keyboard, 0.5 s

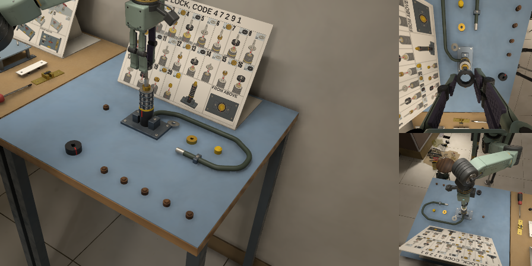R -96 477 898, -1 100 0, -50 -1 -87, 36. Base. Camera 679, 5 61 79, 100 -8 0

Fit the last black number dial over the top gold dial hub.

> d3 f7 s1 x6
